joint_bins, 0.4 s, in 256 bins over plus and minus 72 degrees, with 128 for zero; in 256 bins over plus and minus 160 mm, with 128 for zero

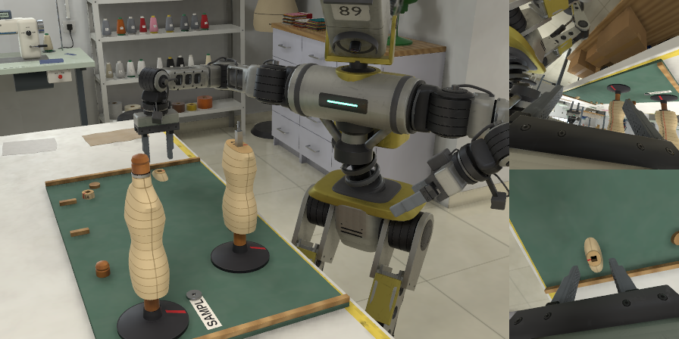R joints 103 124 -96 125 -94 98 -59, 190 -497 69, 0 0 -100, 86 -51 0, 52. L joints 92 101 -87 134 -45 69 -63, 265 221 158, 1 -74 -67, 100 1 1, 105. Torso joints 381. Base. Camera 1236 532 613, -77 -52 -38, -56 83 0

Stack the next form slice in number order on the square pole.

126 129 122 128 124 121 128 120 128 128 128 128 128 128 128 244 128 128 128 128
